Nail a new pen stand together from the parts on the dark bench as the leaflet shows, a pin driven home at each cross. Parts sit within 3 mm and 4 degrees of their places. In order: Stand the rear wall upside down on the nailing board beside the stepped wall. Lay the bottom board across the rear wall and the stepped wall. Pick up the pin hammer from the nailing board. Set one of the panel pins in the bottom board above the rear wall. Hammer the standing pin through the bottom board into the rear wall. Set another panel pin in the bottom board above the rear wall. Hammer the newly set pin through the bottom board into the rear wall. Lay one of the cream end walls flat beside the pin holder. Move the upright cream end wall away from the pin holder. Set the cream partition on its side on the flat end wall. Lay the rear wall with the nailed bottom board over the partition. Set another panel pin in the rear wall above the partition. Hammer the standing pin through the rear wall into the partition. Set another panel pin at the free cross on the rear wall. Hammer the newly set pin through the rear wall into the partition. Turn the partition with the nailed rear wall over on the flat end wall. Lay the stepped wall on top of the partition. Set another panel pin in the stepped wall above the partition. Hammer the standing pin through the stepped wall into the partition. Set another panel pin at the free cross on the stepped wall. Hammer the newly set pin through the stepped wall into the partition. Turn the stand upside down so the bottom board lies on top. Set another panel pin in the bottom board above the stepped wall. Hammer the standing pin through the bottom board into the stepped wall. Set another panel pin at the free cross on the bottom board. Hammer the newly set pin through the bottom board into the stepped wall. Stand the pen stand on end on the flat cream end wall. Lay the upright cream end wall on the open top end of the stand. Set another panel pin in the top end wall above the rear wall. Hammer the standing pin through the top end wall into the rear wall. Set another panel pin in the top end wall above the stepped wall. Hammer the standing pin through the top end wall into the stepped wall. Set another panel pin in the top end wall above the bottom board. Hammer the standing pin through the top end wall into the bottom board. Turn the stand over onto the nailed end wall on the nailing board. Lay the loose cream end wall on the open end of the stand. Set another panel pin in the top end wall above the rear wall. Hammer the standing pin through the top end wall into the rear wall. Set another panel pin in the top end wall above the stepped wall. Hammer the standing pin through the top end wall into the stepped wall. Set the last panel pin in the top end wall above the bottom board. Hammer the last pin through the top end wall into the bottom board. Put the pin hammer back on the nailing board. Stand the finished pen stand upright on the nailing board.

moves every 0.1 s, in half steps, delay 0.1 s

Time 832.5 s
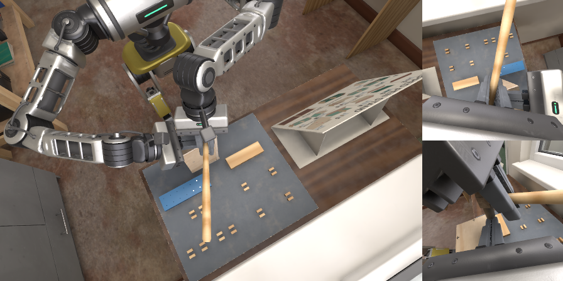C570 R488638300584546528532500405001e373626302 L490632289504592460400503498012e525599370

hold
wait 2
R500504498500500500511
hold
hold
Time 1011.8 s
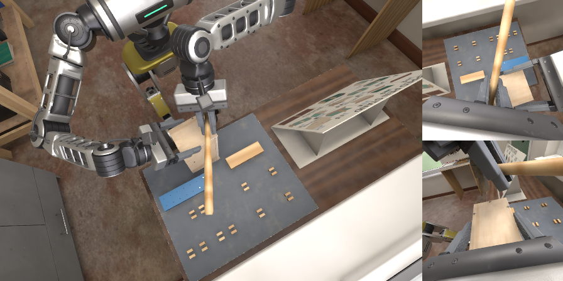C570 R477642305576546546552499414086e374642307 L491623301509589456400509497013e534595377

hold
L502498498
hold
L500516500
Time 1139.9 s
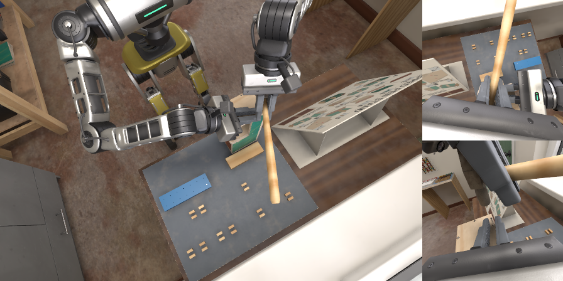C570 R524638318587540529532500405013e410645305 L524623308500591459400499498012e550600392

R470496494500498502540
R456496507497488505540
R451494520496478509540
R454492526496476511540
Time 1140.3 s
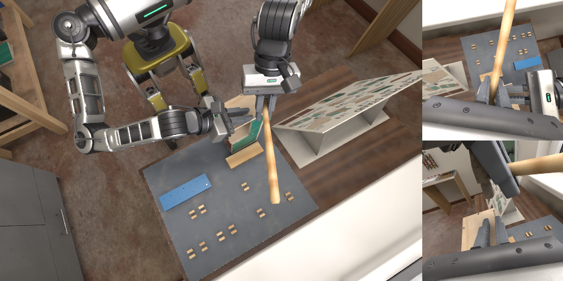C570 R517637318584543533537500407013e406644304 L524623308500591459400499498012e550600392

R462494522496478511540
R478498513497486507540
R493500504498496502540
R500512502500500500540
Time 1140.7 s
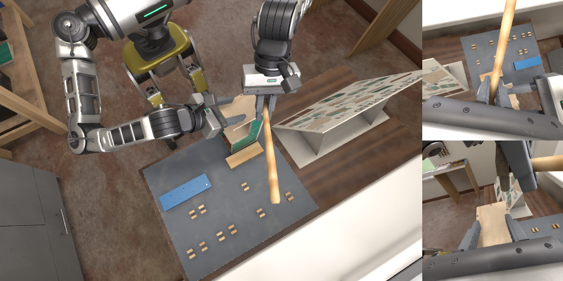C570 R510636322577549542548500412055e404641303 L524623308500591459400499498012e550600392

R503522504500500500536
R504526501 L500498500
R504522501
R502514502
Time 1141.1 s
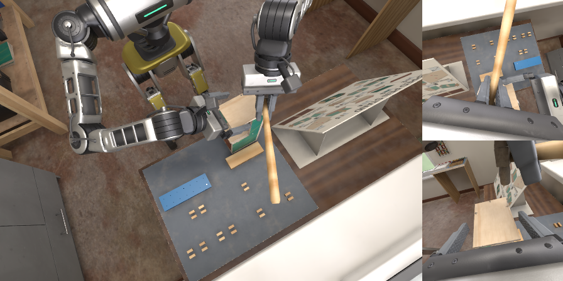C570 R511640322577549542548500412106e403643304 L524623308500591459400499498012e550600392

hold
R500500500
R500500500500500500485
hold
hold
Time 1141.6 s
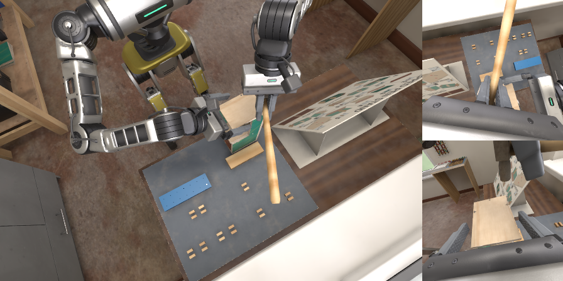C570 R511641322577549542548500412093e403644304 L524623308500591459400499498012e550600392

hold
R500500500500500500488
hold
hold
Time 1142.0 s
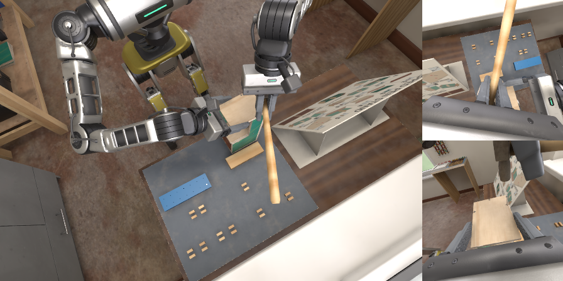C570 R511641322577549542548500412086e403644304 L524623308500591459400499498012e550600392

hold
R500500500500500500493
R500502500
R500504500
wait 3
L502568502
L502614502502498498500
L500528502
L494440501
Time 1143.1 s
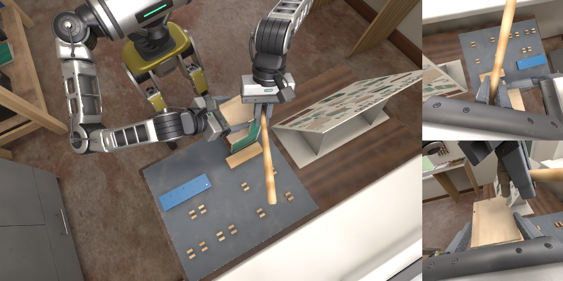C570 R511641322577549542548500412086e403644304 L525633308501591459400500497012e551605394

L499494494
R500504502500500500500 L502578500
L504520501
R500504500 L498430502
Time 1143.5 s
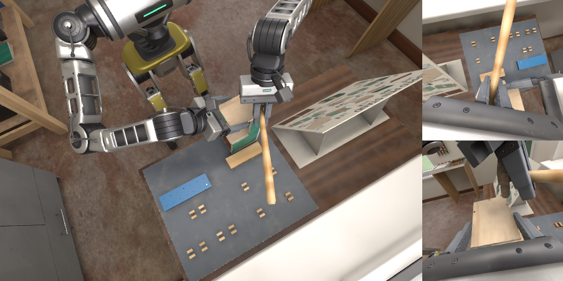C570 R511641322577548542548500412086e403644304 L524633308502591459400500497012e551605393

L499492494
L502592500
L504528499e506506507
L498424502
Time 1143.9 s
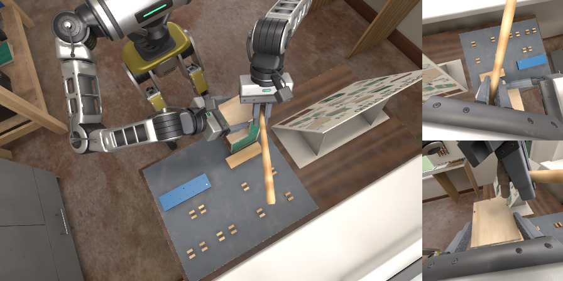C570 R511641322577548542548500412086e403644304 L524633308502591459400500497012e551606393

L499490494
L504600499
L506536501
L496408503
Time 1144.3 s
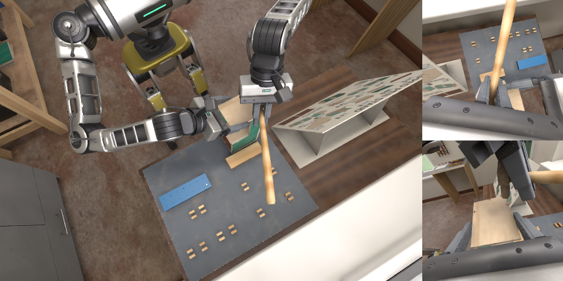C570 R511641322577548542548500412086e403644304 L524633308501591459400500497012e551605393

L493394495
L495444503
hold
hold
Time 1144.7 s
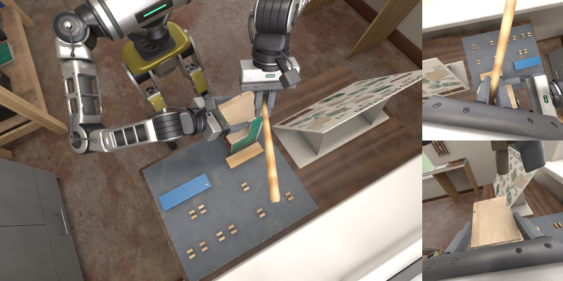C570 R511641322577548542548499412086e403644304 L523620308502591460400501497012e549597392

L498498500
hold
L500494500
L500490498
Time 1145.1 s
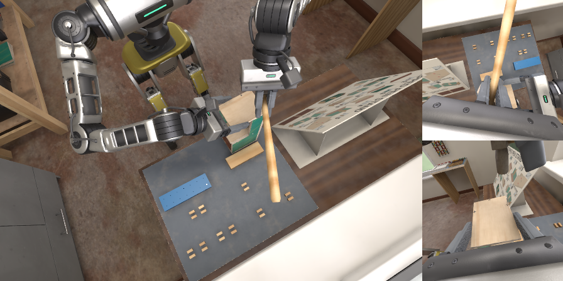C570 R511641322577548542548499412086e403644304 L524620308502592460400500497012e549597392

hold
L500514500
L508602498
L510662498
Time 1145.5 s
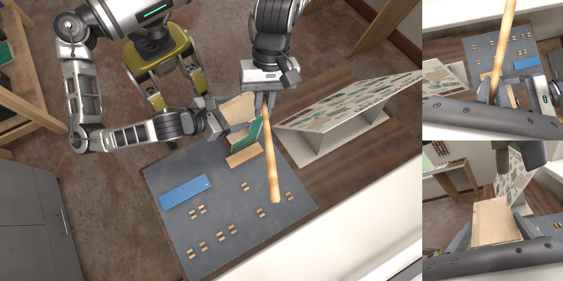C570 R511641322577548542548499412086e403644304 L524621308502591459400501497012e548597391

L502542500
L495418503
L501488494
L504604501
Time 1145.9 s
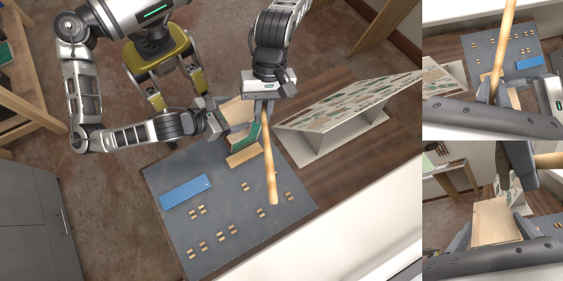C570 R511641322577548542548499412086e403644304 L524625307502591459400500497012e550601392

L504538501
L496418503
L500486492
L504602499
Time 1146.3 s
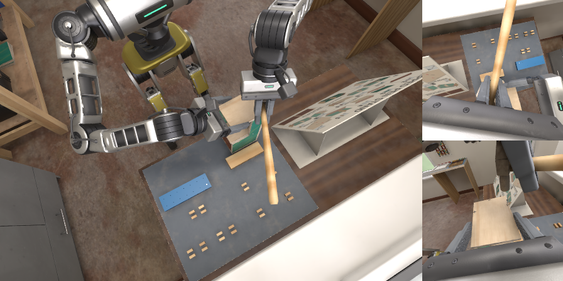C570 R511641322577548542548499412086e403644304 L524625307502591459400500497012e550602392

L506538501
L496402503
L493384495
L493440504
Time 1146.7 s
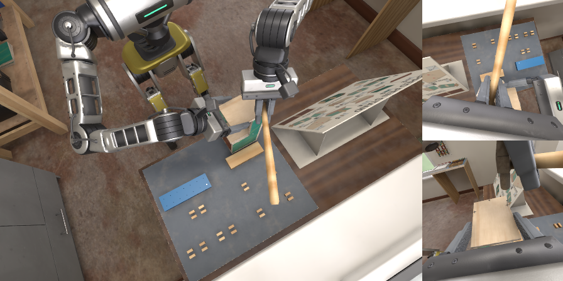C570 R511641322577548542548499412086e403644304 L524622307501591459400500497012e550602392

hold
L502500500
hold
L502522502
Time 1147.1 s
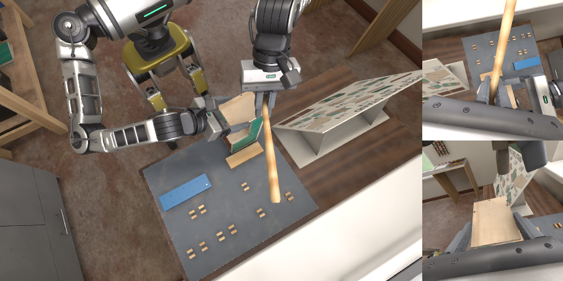C570 R511641322577548542548499412086e403644304 L524620308502592460400500497012e548598391

L508612498
L508658498
L500522500
L494418501
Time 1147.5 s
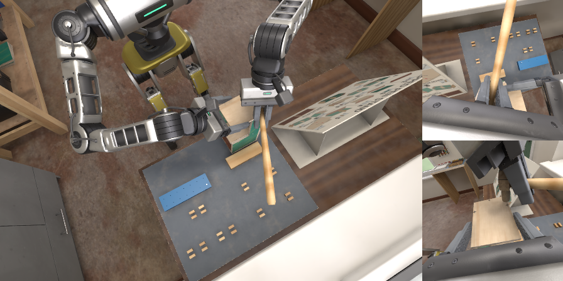C570 R511641323577548542548499412086e403644304 L524635308501592460400500497012e551606393

L500500492
L504608501e518552519
L504522501e506502509
L496420503e486450491
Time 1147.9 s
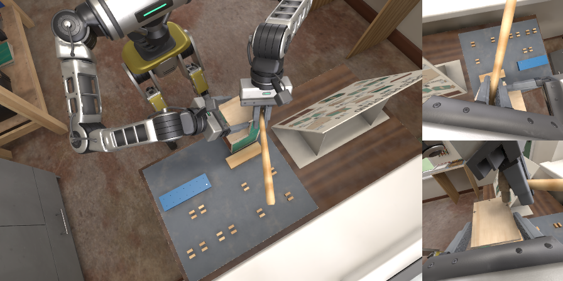C570 R511641323577548542548499412086e403644304 L524635308501591460400500497012e551606393

L500500492
L504606499498500500500
L504520501
L495398503
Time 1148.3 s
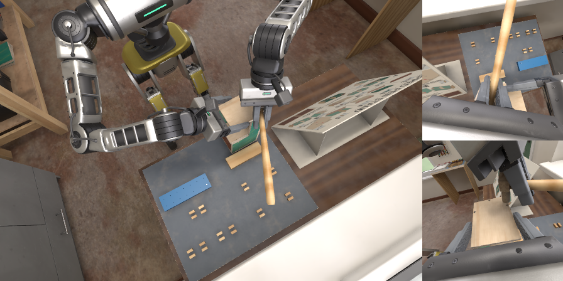C570 R511641323577548542548499412086e403644304 L524635308501591459400500497012e552606394

L493386495
L495446503
hold
hold
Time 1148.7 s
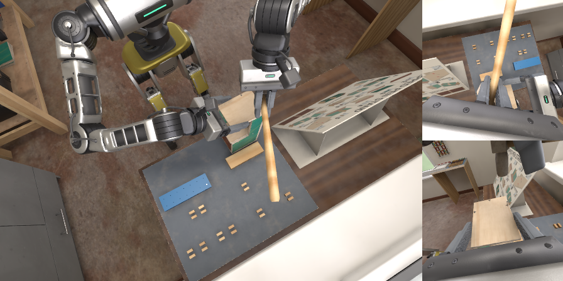C570 R511641322577548542548498412086e403644304 L524620308502591459400500497012e549598392

hold
hold
L507604496
L509674496500500498500
L504552501
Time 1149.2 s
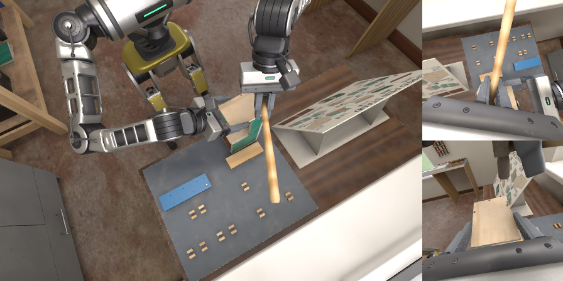C570 R511641322578548542548498412086e403644304 L524627308502591459400500497012e550601393

L495416503
L501488494
L504610499
L506540501
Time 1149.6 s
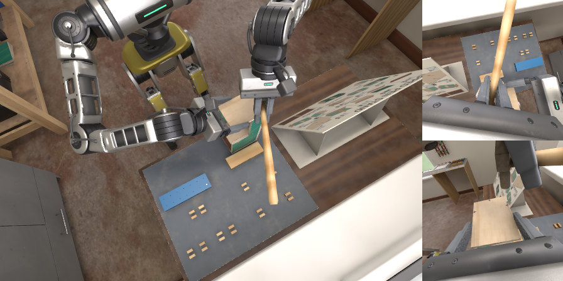C570 R511641322578548542548498412086e403644304 L524629308503591458400501497012e550603393

L496416503
L499488494
L504608501
L506540501
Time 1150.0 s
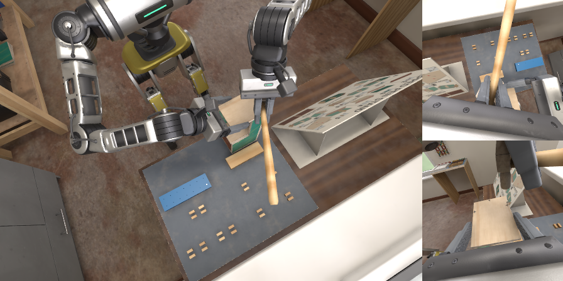C570 R511641322578547542548498412086e403644304 L524629307503591458400501497012e550603393

L496400503
L493384495
L493440506
L500494502
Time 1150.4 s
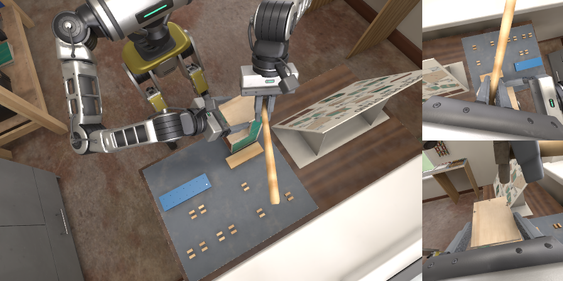C570 R511641322578547542548498412086e403644304 L524621308502591459400501497012e549599392

hold
L500498500
hold
L502522500
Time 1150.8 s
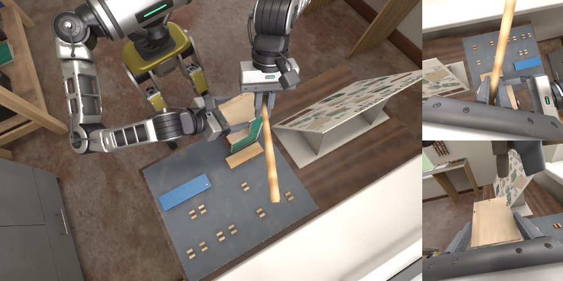C570 R511641322578548541548498412086e403644304 L524621308502591459400501497012e549599392

L507616496
L509662496500502498500e525578522
L504522499e503502504
L496416503
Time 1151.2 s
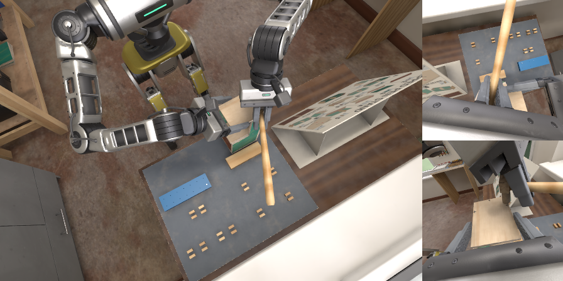C570 R511641323577548541548498412086e403644304 L524636308502591459400501498012e552606394

L500500492
L504612499
L504522501
L498418502
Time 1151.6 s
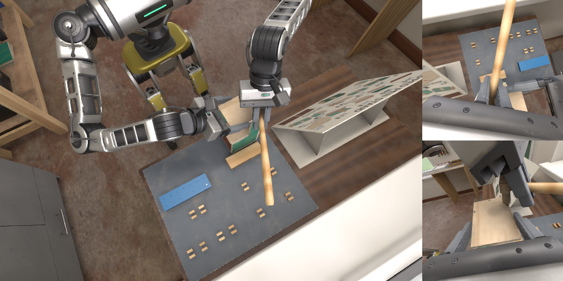C570 R511641323578548541548498412086e403644304 L524636308502591459400501498012e552606394

L501500494
L504610501
L504520501
L496394501
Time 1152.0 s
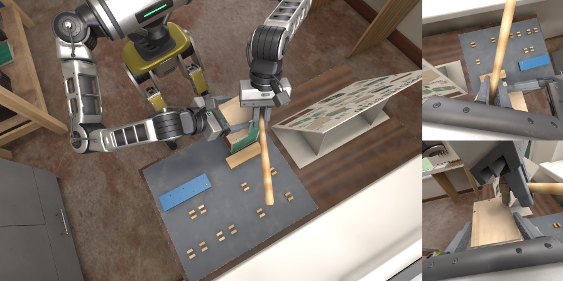C570 R511641323577548541548498412086e403644304 L524636308502591459400501498012e552606394

L493382495
L495444503
hold
hold
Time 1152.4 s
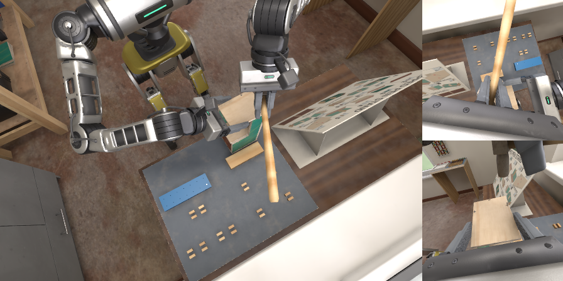C570 R511641322578548541548498412086e403644304 L524621308503591459400502498012e549598392

hold
L500516500
L505606497
L510670498500500498500
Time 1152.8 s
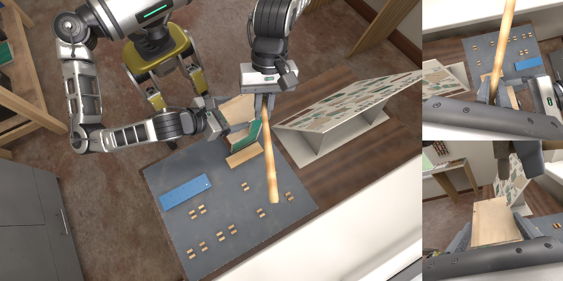C570 R511641322578548541548498412086e403644304 L524624308503591458400502498012e549599392

L504544501
L497414505
L502488491
L504610499
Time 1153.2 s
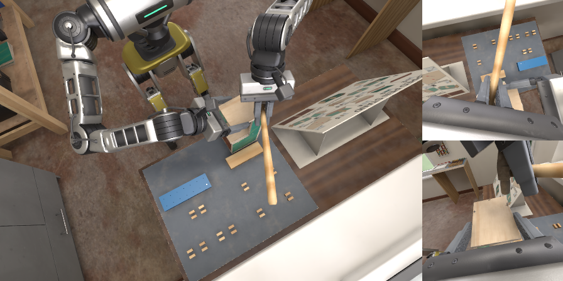C570 R511641322578548541548498412086e403644304 L524627307504591458400503498012e550603393

L504540501
L497402505
L494406493
L494488499e498488498
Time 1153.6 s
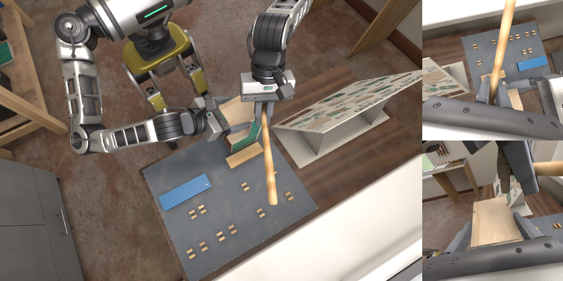C570 R511641322578548542548498412086e403644304 L524624307504591458400503498012e550603392

L501562496
L503568495
L502552498
L500530500
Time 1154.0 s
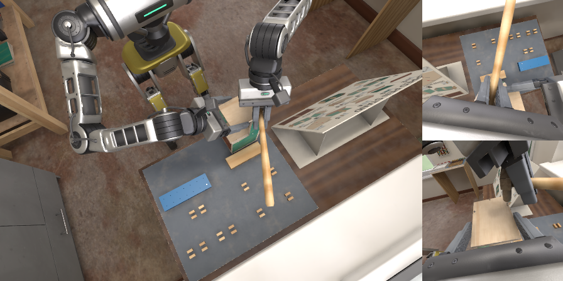C570 R511641322578548541548498412086e403644304 L524635307504591458400503498012e551604393

L500512500
L500512500
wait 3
L500492502
L500470502
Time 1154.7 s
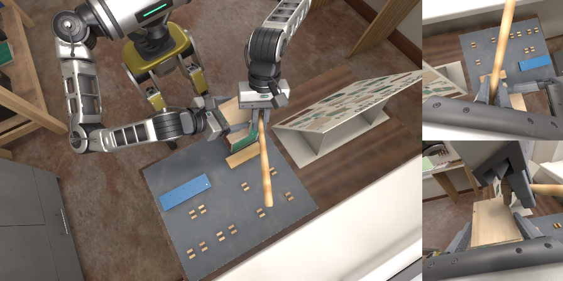C570 R511641322578548541548498412086e403644304 L524636307504591458400503498012e551606393

L500440502496500501500
L497424505
L497434505
L498452502
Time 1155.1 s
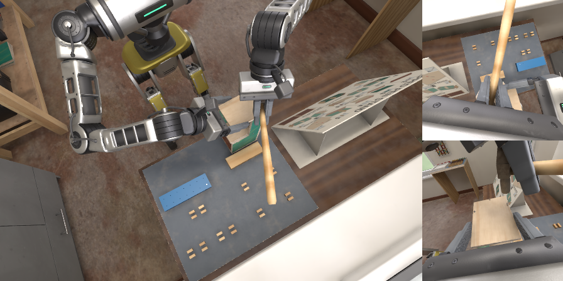C570 R511641322578548541548498412086e403644304 L524626308503590457400503498012e550601393

L500476502
L502510500
L507610496
L511678496
